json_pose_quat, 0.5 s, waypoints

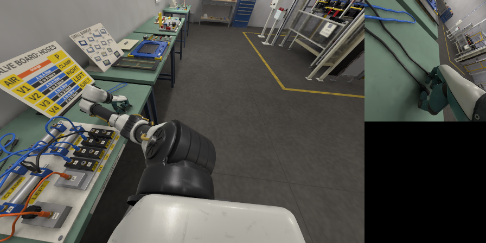R 419 -628 2, -18 6 -98, -32 -95 0, 12, tips 17 28 107, 18 66 108, 6 43 74, -10 40 66, -21 39 60. Base. Head -85 49. Camera 18 -83 577, 3 -65 -76, -100 -9 4
{"arm": {"position": [0.419, -0.628, 0.002], "rotation": [0.015, -0.982, 0.162, 0.094], "gripper": 0.012, "thumb": [0.017, 0.028, 0.107], "index": [0.018, 0.066, 0.108], "middle": [0.006, 0.043, 0.074], "ring": [-0.010, 0.040, 0.066], "little": [-0.021, 0.039, 0.060]}, "base": [0.000, 0.000, 0.000], "head": [-1.482, 0.853]}

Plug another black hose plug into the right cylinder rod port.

{"arm": {"position": [0.421, -0.624, -0.004], "rotation": [0.018, -0.974, 0.206, 0.090], "gripper": 0.004, "thumb": [0.017, 0.033, 0.107], "index": [0.018, 0.059, 0.108], "little": [-0.022, 0.039, 0.060]}, "base": [0.000, 0.000, -0.001]}
